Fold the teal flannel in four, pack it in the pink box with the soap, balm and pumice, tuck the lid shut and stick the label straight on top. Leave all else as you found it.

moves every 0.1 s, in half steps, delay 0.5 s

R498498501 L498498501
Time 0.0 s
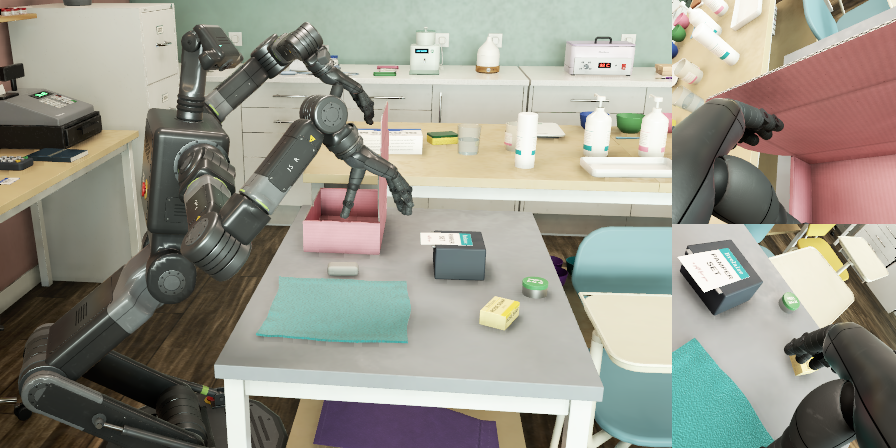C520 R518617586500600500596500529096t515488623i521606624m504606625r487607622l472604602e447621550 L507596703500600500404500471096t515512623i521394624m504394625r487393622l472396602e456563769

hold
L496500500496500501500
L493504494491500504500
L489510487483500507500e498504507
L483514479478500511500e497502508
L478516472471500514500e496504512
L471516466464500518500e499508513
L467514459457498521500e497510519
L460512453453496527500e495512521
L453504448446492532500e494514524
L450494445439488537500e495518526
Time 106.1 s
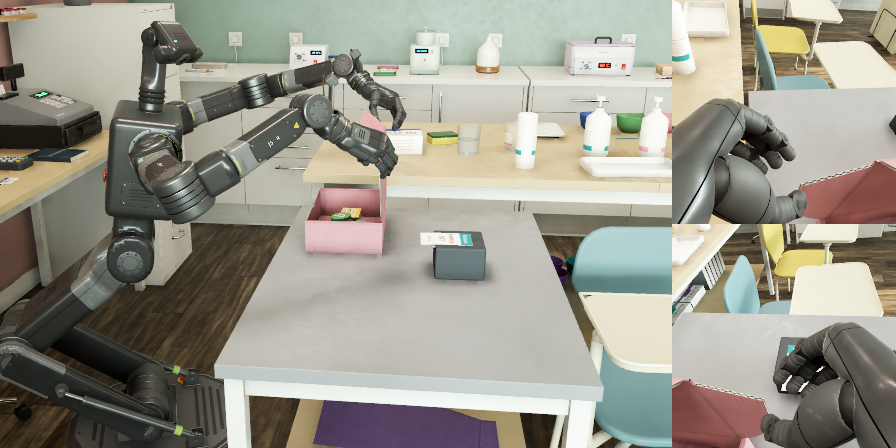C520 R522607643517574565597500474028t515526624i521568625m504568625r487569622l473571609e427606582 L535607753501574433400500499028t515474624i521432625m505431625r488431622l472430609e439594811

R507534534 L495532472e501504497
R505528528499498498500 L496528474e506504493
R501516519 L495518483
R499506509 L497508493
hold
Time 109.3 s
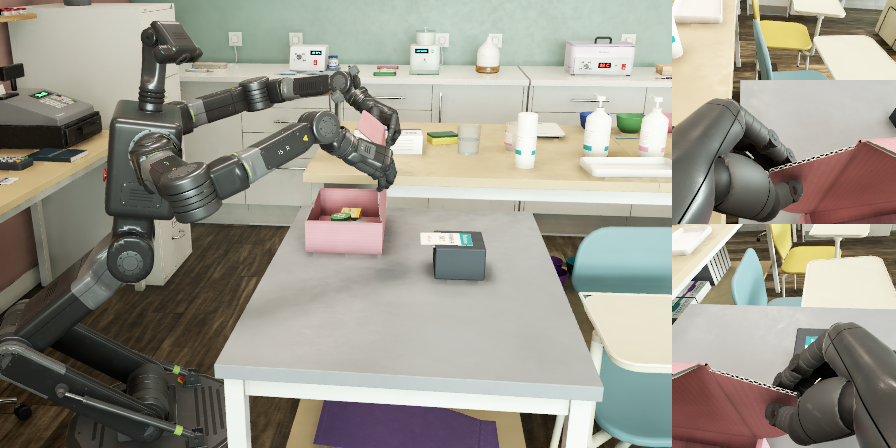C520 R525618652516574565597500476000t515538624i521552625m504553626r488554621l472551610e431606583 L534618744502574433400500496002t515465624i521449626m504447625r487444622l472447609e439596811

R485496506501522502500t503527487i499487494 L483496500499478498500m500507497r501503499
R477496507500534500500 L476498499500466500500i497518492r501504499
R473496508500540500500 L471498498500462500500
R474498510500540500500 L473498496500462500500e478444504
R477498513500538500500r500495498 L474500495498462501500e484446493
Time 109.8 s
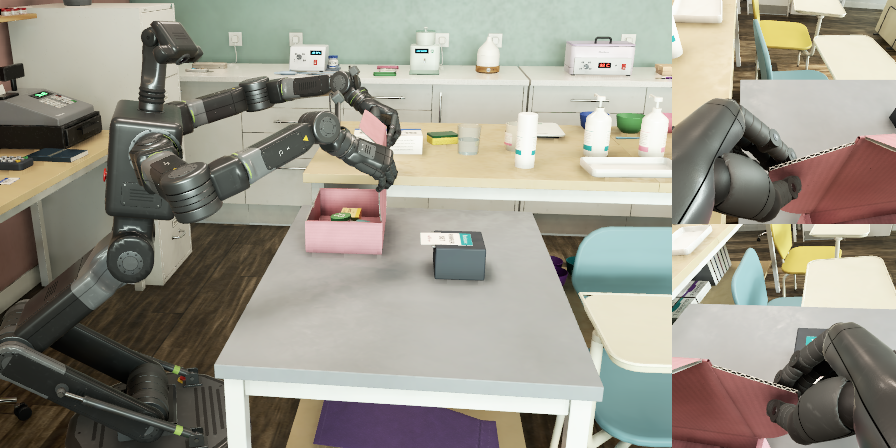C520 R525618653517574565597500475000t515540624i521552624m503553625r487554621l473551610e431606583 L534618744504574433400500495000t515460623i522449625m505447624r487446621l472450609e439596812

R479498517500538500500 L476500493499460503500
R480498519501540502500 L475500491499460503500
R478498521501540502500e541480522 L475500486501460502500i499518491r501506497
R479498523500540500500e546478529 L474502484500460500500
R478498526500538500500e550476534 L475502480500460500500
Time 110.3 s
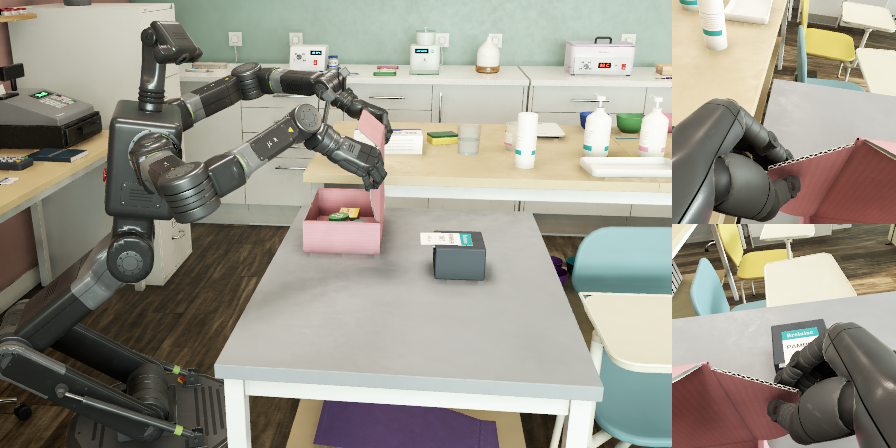C520 R521618653534574558587500450000t515540623i521551624m503554625r488555622l473551610e430606583 L530618744521574437405501469000t515460623i520449626m504446625r487445622l472450609e433587815

R478500532500538500500 L473500474498462501500r501504498
R480500542501538502500 L472500462498462501500
R481500555501538502500 L471500449498462501500
R486500551501530502500 L476500449500468500500t503474488i496521490r500501500
R492500533500516500500t503524488i499483492
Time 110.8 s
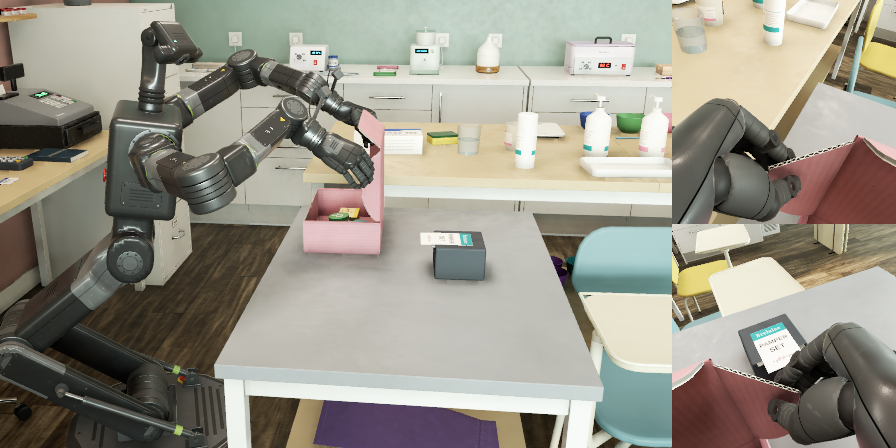C520 R516618657552574542564499423000t515540623i521552625m503553625r487554621l473551610e439602589 L525618742542574448422501437000t516460623i522449626m504447625r488446621l472450609e432576810

Lt501474488i497520491m500503498
Rt501524488i498483492m501495497 L494502491499502503500
Lt500475488i498524489r500501500
hold
L498502494
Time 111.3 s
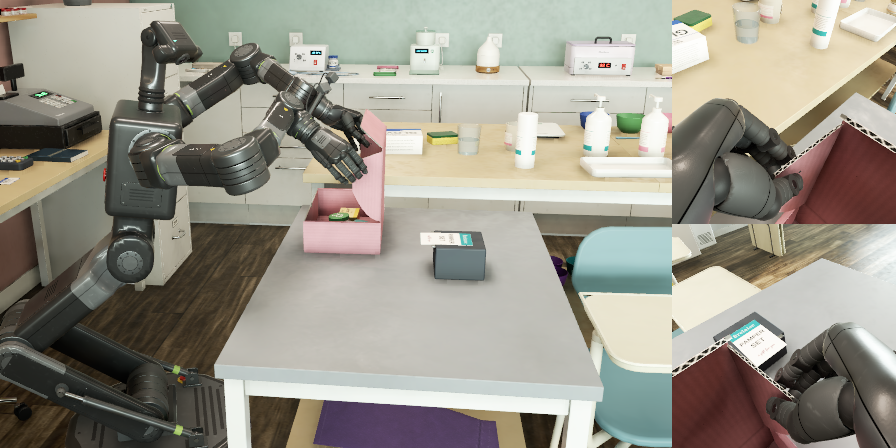C520 R514618665562574527541500409000t518541623i521555625m503551624r488550620l473551610e454597601 L520618735556574462442501418000t518460624i522445627m504449623r488448620l472450609e437571798

Rt501521491i503483493m501495498 Lt501479491i499519492m501503499
R499500496501494502500t500509497i502493498m500498499 L500502500499508503500t500491496i500508497m500501499e497498503
R499500487501488502500t500499500i500501500m500501500 L502500510501514502500t499500500i498500500m500499500r500499500
R501500480501482502500r500501500l500501500 L505500517501518502500t498501500i497499500r500498500l500499500
R505500479501480502500t500499500i499502500m500502500r500503500l500503500 L508500520501520502500t499501500i499498500m500498500r500497500l500497500
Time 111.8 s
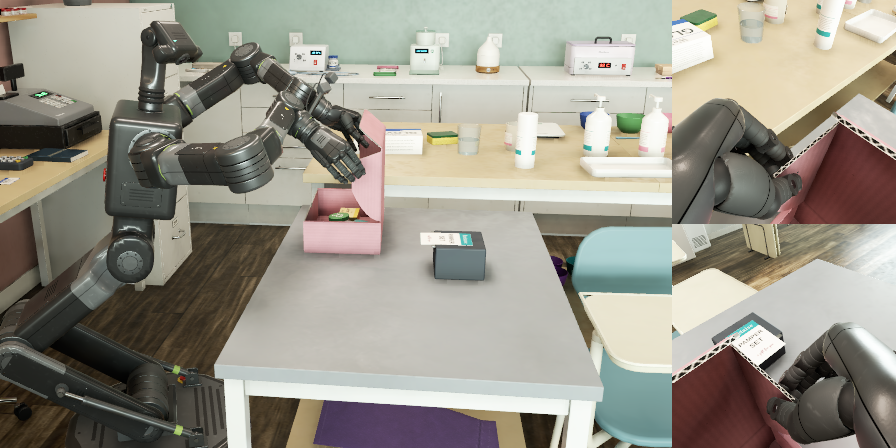C520 R513618665562574527540500409000t516541623i516555625m503552624r488550620l473551610e454597602 L520618735556574462443501418000t517459624i520445627m504449623r488449620l472450609e437571798

R507498480498478501500t500498500i499502500m500502500r500504500l500504500 L511500522498520501500t500502500i499498500m500498500r500497500l500496500
R507498480498478501500t500496500i499504500m500505500r500506500l500505500 L511498522498522501500t500504500i499495499m500495500r500495500l500495500
R500490478500480500500t500490500i500510500m500509500r500509501l500511500 L505490524500520500500t499510500i500487500m500488501r500491501l500487500
R490478476500482500500t500485500i502512500m500515500r500513501l500520500 L496478527500518500500t499515500i501487499m500481501r500486501l500483500
R478462472499486498500t499483500i504513500m500516501r500516501l500520500 L485462534500514500500t499518500i501486499r500483501l500484501
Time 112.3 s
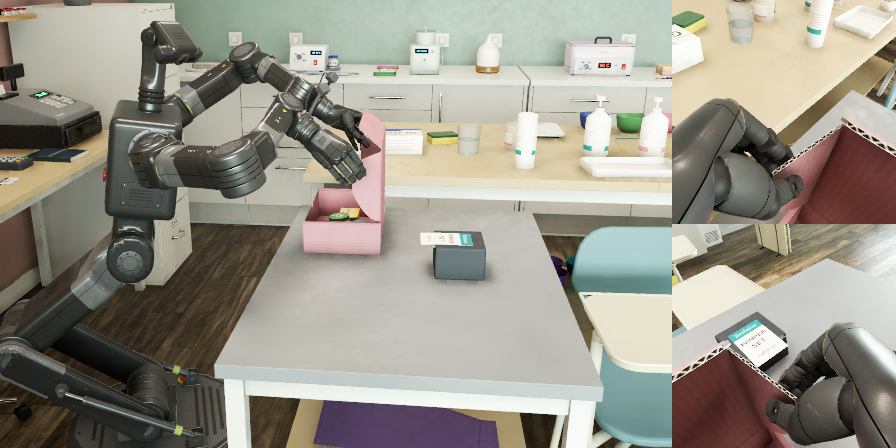C520 R514618662559574532547500412001t516539624i516556625m503553624r488550620l473551609e451598598 L521618736552574458436501423001t517461624i520443627m504447624r488448620l472450609e435571800

R470450469499486498500i503511500m500513501r500512501 L478450541499514498500t499512500m500489500r500487500l500488500
R476458473497480497500i503507500m501507501r500510501l500507499 L480456536503520497500m500496500r499492500l500490500e464494538
R488472481492470497500t500497501 L493474524506530493500e474504532
R502490488489462494500l500501500 L505490513510538492500
R509494490486460493500 L513496510512540491500r500499500
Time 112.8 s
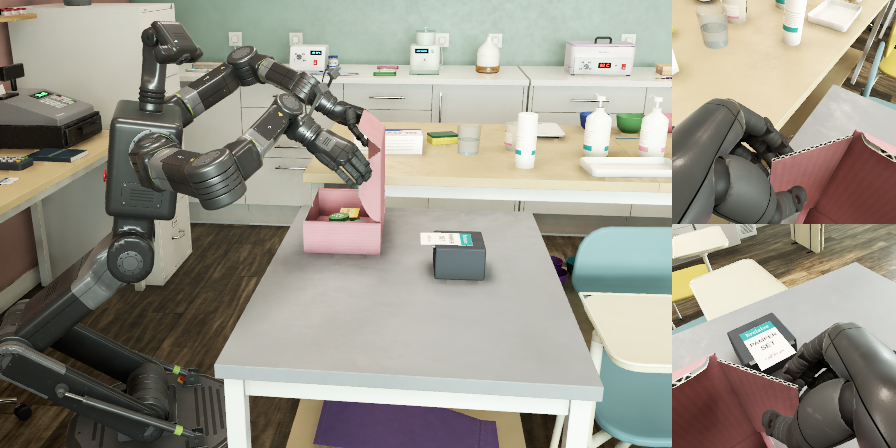C520 R514616657553574541561500421026t516526624i517568625m503567624r488564621l473569610e441602590 L522616742544575450425500434029t516474624i520430626m504430625r488434621l472433609e432575809

R510498494486460493500 L511498506512540491500
R509498494486460493500 L509498507512540491500
R509498494488460492500 L509498507511540489500
R509498494488460492500 L509498507511540489500
R509498494486460493500 L511498506512540491500
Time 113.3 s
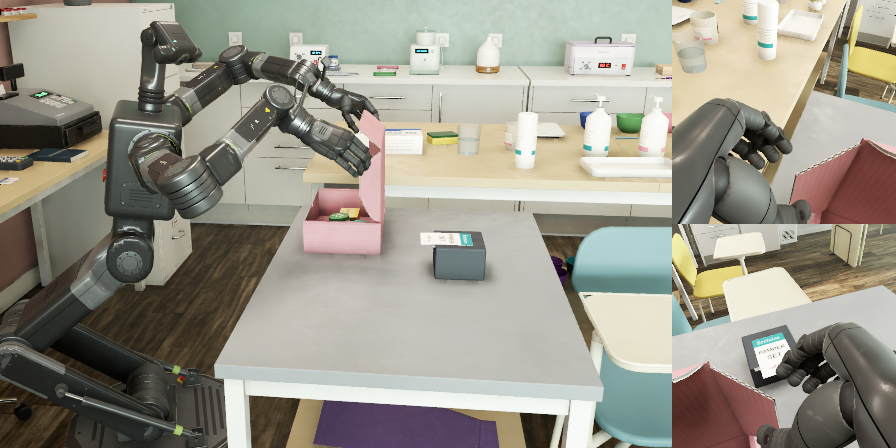C520 R511609652544576548579493439045t515516625i521577625m504577625r488577622l473579609e429605583 L521609747534576444410507456045t515483624i521423625m504424625r487423621l472420610e425576819

R511498496486460493500 L510498504512542491500
R511496496486460493500 L510498504511542489500
R509496496489460494500 L510500504511540489500
R509496496486460493500 L509498505511540489500
R509498494486460493500 L509498505513540490500
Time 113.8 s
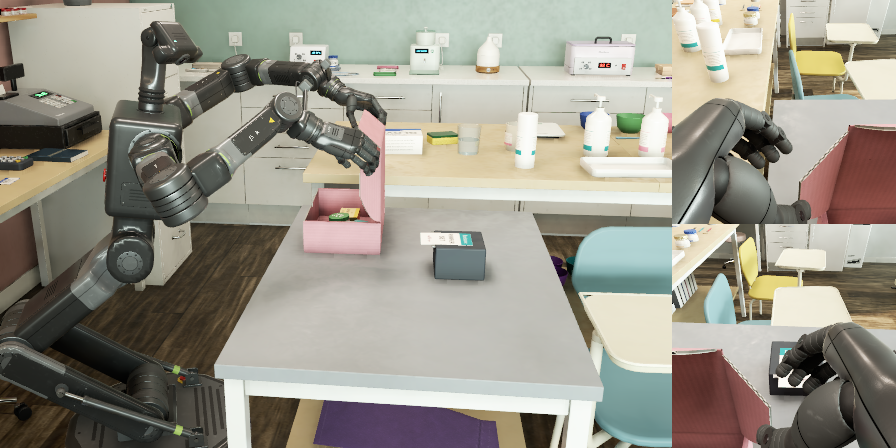C520 R513610650531579553594483470045t515516625i521577625m504577625r488577622l473579609e423607580 L523609749520579442402517488045t515483624i521423625m504424625r487423621l472420610e426583821

R509498496486460493500 L510498504513540490500
R509500496488460492500 L512500504511540489500e534520465
R522508502489466494500e529490512 L523510497510536492500
R535520508490472496500e538486515 L534520489508530493500
R538526526492482497500 L532528468507518495500
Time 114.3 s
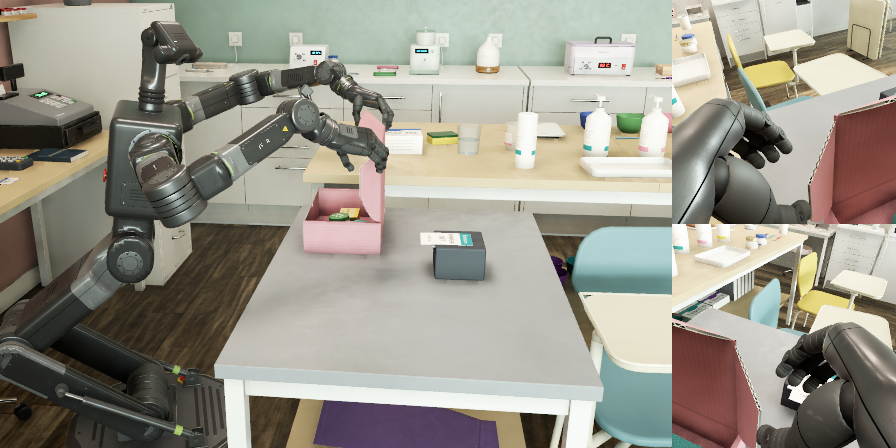C520 R516610649518583552597476504045t515516625i521577625m504577625r488577622l473579609e424607581 L526610749507583445406524523045t515483624i521423625m504424625r487423621l472420610e432594819

R529532546 L521534449503508497500
R512522562499498498500 L502522439
R499514567 L485512439
R490504562 L479506446
R486504557 L476506451
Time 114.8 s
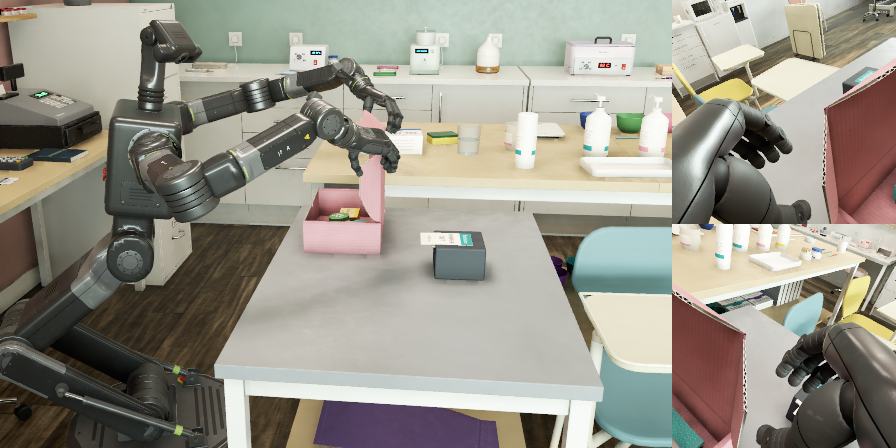C520 R522613650508587549591474531045t515516625i521577625m504577625r488577622l473579609e431605584 L532613747498587451417526549045t515483624i521423625m504424625r487423621l472420610e442598807

R477510544 L470510462
R468518532 L460516475t503500501
R457526521t504502499 L453524491t504499501
R449532514t504503499 L448532499e476506542
R449536507t505503499 L448538505t505498500
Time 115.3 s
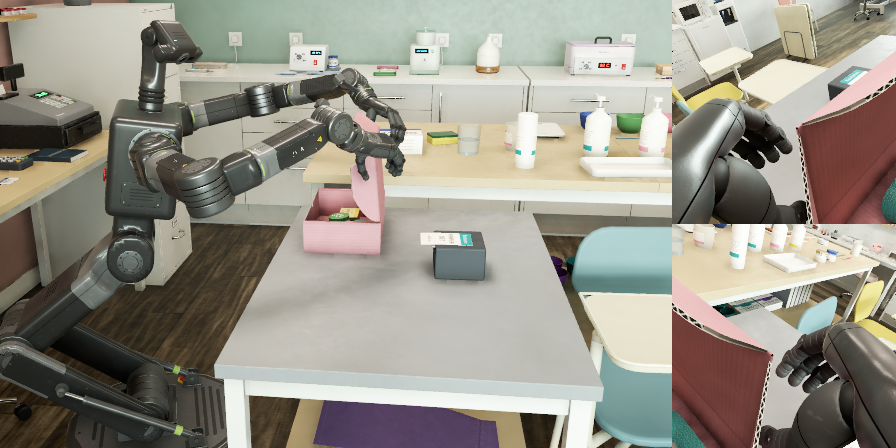C520 R523617663508587548591473532046t513515625i521577625m504577625r488577622l473579609e437605587 L530617734499587451417527550045t513484624i521423625m504424625r487423621l472420610e444599805

R451540507t505502500 L450542505
R456542502t505502501 L455544507t505499500
R456546498 L458546513
R452544493 L455542516t505500501
R444542494 L446542517
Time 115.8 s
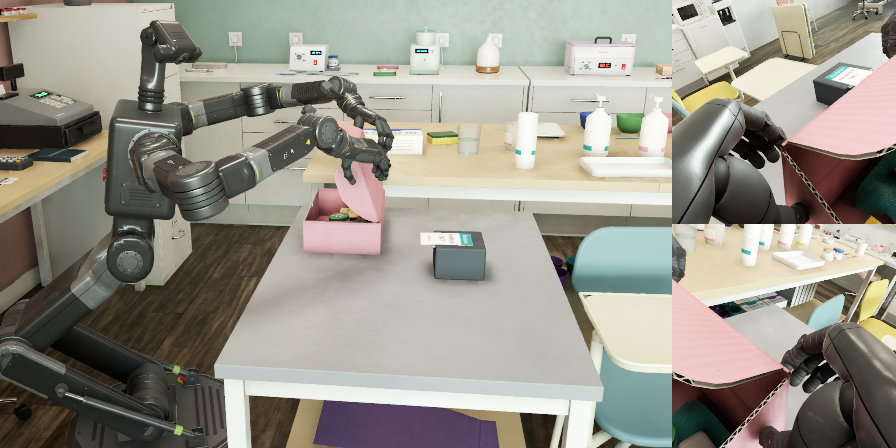C520 R514623668508587548591473532045t513517623i521577625m504577625r488577622l473579609e432607584 L520623731499587451417527550045t513484624i521423625m504424625r487423621l472420610e439600813

R444542501491502504500 L445544513510500503500e474490527
R450548505478502509500 L450550509522498506500
R469538504478502511500t500499501i500499501 L468540506524498506500t499500500
R486520501t498499500 L486522503t497500499m500503500
Rt497499500m499497500
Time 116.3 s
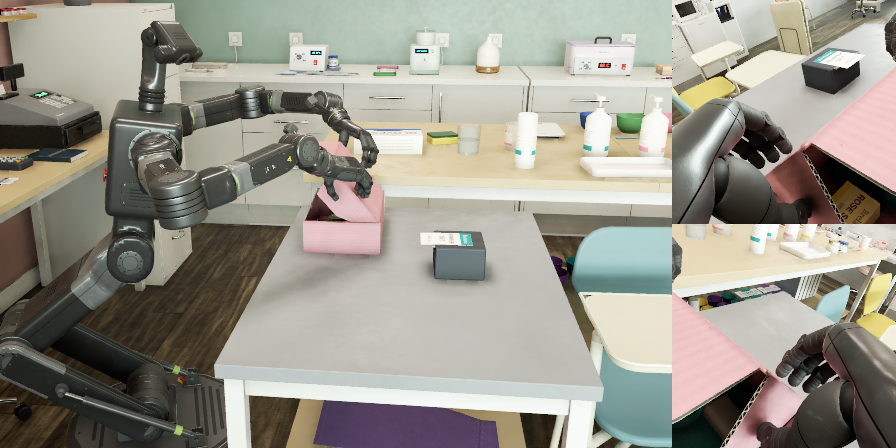C520 R503634667509587548591473532044t516518624i521578625m504577625r488577622l473579609e423609580 L510633734499587451417527550044t517482625i521423625m504423625r487423621l472420610e432604822

Lm500503500
Rm499497500 Lm500503500
Rm500496500
R506486500498500501500 L504488500503500501500t499500500m499504500
R525458499494500502500m500496499 L523458499505500502500
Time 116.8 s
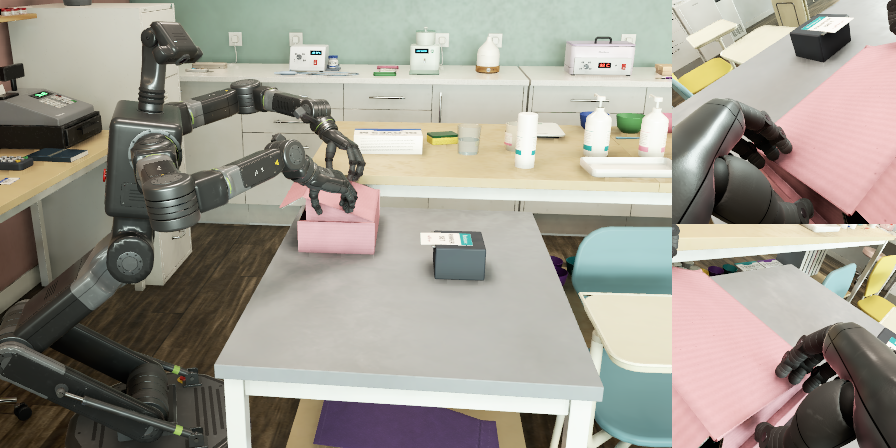C520 R497641667505592539592481534045t516517625i521577626m504579625r488577622l473579609e422610580 L503641735497592461416519551045t516483624i521423625m504422625r487423621l472420610e430600823

R546428497491500504500e552476518 L547430499510498503500m499503500
R559416492489502504500m500501500e562466527 L561416502512498502500m500501500
R561412491484500504500 L558412505513498501500m500498500
R552412496482494503500m500502501 L537400511515496500500
R545418515481482501500m500501500 L506388510517490493500
R540450542482472498500 L468388502512480482500e464414501
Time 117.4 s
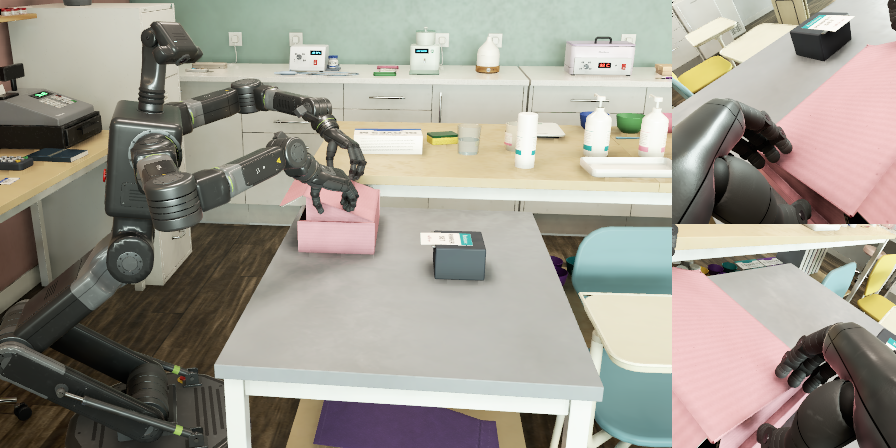C520 R500637667504593537592483534043t515517625i521577626m504575625r488577622l473579609e427609582 L506637735496593464416517552044t515483624i521423625m504425625r487423621l472420610e433597820

R541480565485464495500 L443400486509472473500e445406513
R541500576489460494500 L432418469505470470500e439406509
R540510574489458494500 L433442449503472471500e449414490
R541520570489458494500 L433462430503472471500e463418467
R540530568489458494500 L434478414503470471500
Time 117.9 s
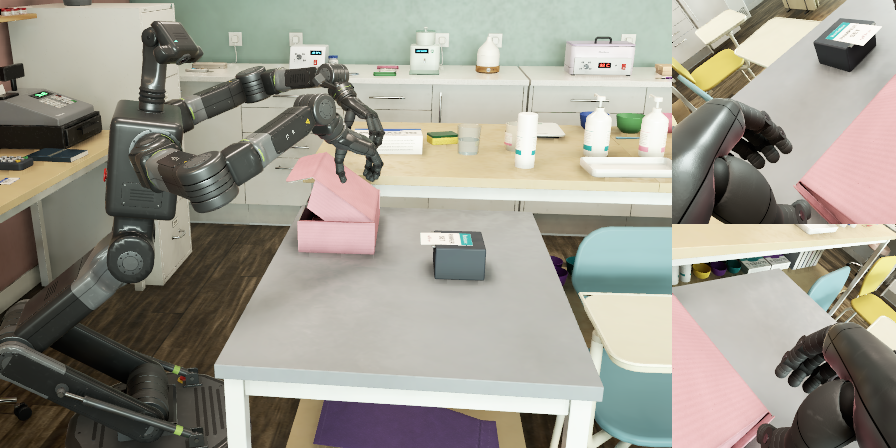C520 R513618666499597525590491542044t515517625i521577626m504576625r488577622l473579609e443600591 L515614736499597475414512550045t515483624i521423625m503423625r487423621l472420610e435583811

R537536565491458493500 L436488403503470469500
R534542564491458493500 L438494398503470469500
R533546562489460494500 L438498393503470469500
R533550562489460494500 L447500409502474473500e505452377
R533552560488458492500 L466500447500484485500
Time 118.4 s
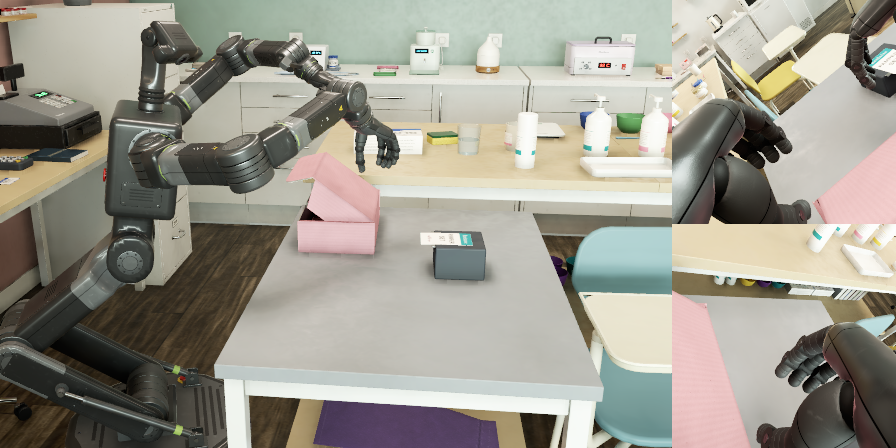C520 R523619682496599513571493570044t515517625i521577626m504576625r488577622l473579609e459597607 L501599726527595483410532529045t515483624i521423625m503423625r487423621l472420610e423562808

R526546554491464493500 L485498484
R514524535494478496500 L497498503
hold
hold
hold
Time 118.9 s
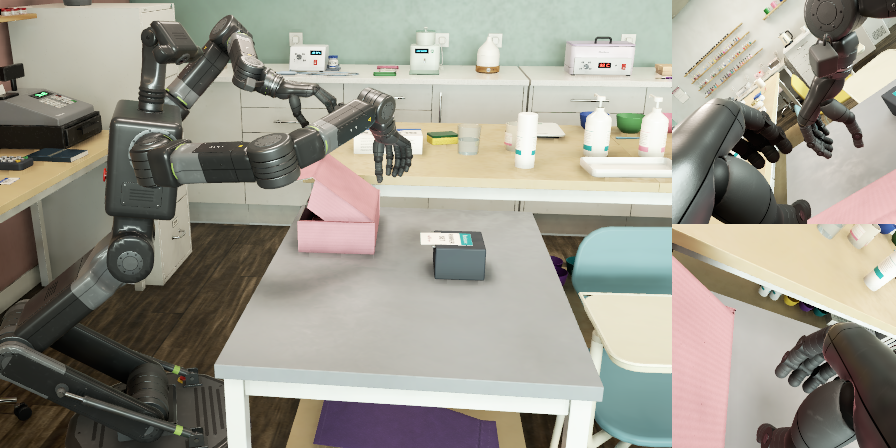C520 R532631697498600504543498590044t515517625i521577626m504576625r488577622l473579609e470601624 L489598703552585494416553510045t515483624i521423625m503423625r487423621l472420610e424549783

R497498499
hold
R500500504
L498498505
R499498503
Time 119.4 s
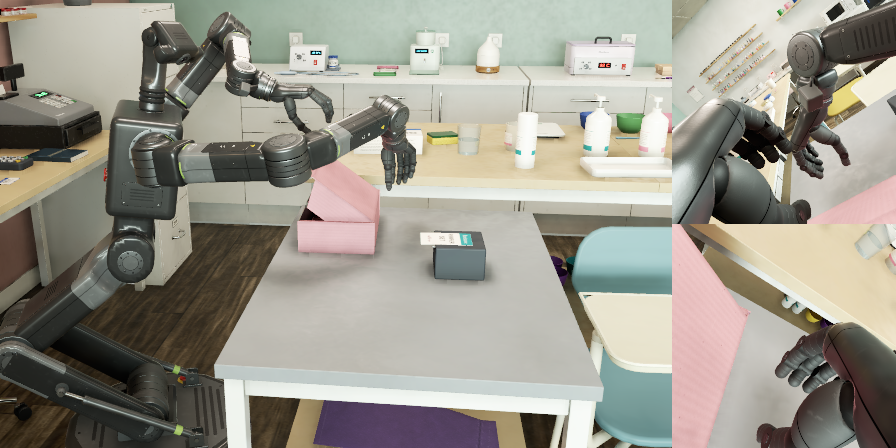C520 R535635702500600500530500595044t515517625i521577626m504576625r488577622l473579609e473603630 L488598703553585495416553508045t515483624i521423625m503423625r487423621l472420610e424549782

hold
hold
R494524502e497506493 L484542502
R492550501 L474582504
R487570501 L471600503
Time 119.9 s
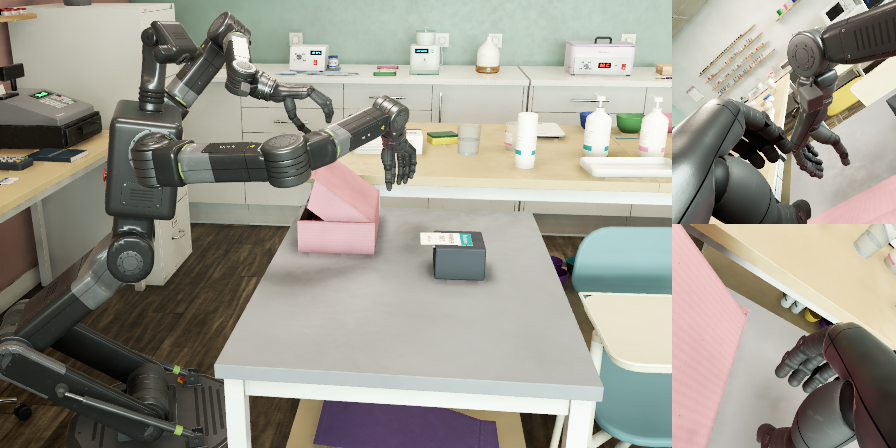C520 R536636702500600500530500595044t515517625i521577626m504576625r488577622l473579609e473603630 L488598703553585495416553509045t515483624i521423625m503423625r487423621l472420610e424549783

R486568501 L479582502e529524482
R482556503 L488560503500500494500e522516479
R480540504 L493542503499500487500
R480520504 L499538503498500479500
R484508502 L504548500497500477500e544544474
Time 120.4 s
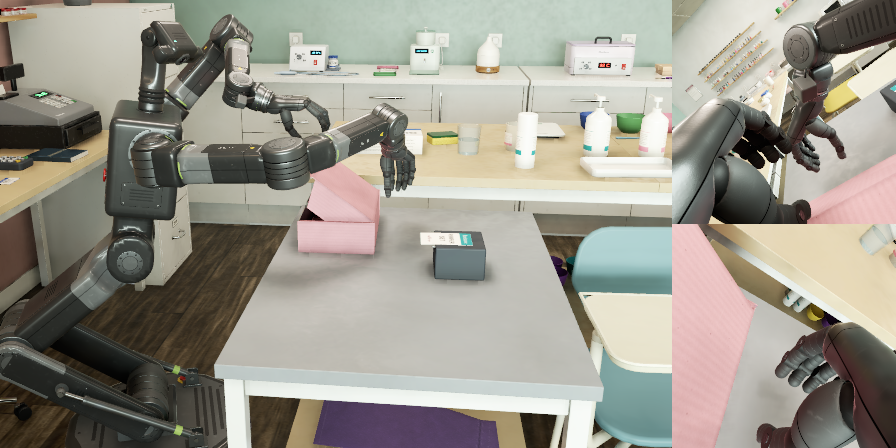C520 R535642702500600500530500595044t515517625i521577626m504576625r488577622l473579609e473604629 L485608703553585495416553509045t515483624i521423625m503423625r487423621l472420610e426551782

R490502502 L514556499499500481500t500501500e555564480
L523556499499500487500e556576495
L526554500e550578502
L520554501t501499501e544576508
R498496501t502499500 L509554501500500500500e539574510
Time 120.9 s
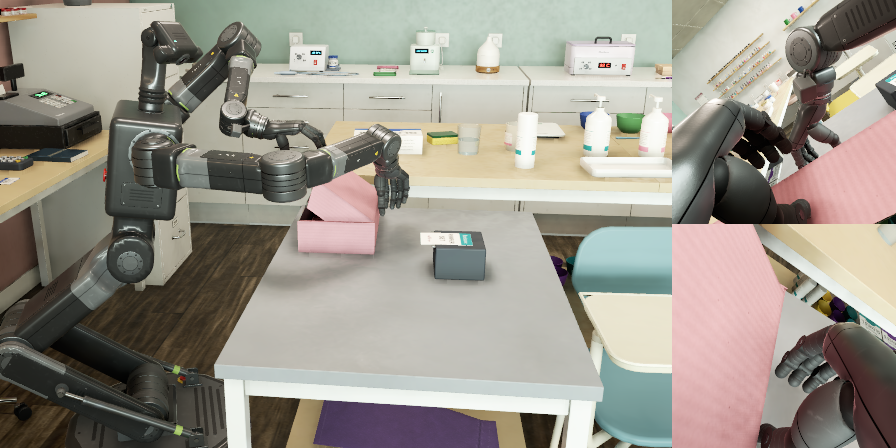C520 R531653703500600500530500595044t515517625i521577626m504576625r488577622l473579609e471610625 L484622703562578494422562508044t515483624i521423625m503423625r487423621l472420610e434558775

Rt503499500 L499554503500500506500e533576513
R501496502t504499500 L493538505501500519500t501495500e519558525
R503496501t505499500e501504504 L491522504504498531500t502495500e507530529
R503494501e501496504 L491510504504498537500e498506529
R504490500 L488508503505500539500t501498500e494496522
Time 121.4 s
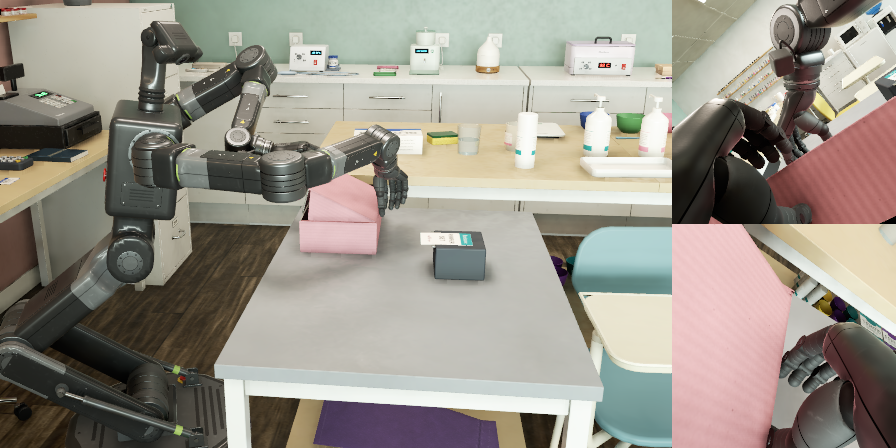C520 R531653703500600500530500595044t512517624i521577626m504576625r488577622l473579609e471610625 L488635703566575493425566508048t514487625i521423625m503423625r487423621l472420610e445575775

R507480502499502498500e500490504 L486516501503502540500t500500499m501501500e497500519
R509468501 L486526501501500536500t499501500m501503500
R511458500t499500500 L488536503503500529500i501502500
R513446499t498500500 L493538503502500521500m500505499
R506460500 L493528503m500505499
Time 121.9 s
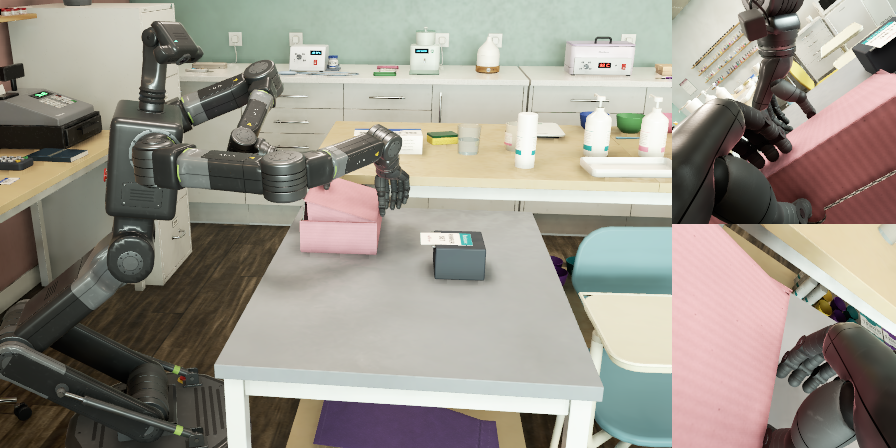C520 R532652702499600500530500595045t516517624i521577626m504576625r488577622l473579609e471609626 L486642703546589496412547509045t516482625i521422625m503421626r487423621l472420610e447581781

R501478502 L494512502500500504500m500504499
Li499499500m500504500
Li499500500
Lm500506500
R499490492503504497500t500506500i500493499m500495500r500495500l500495500 L499480503
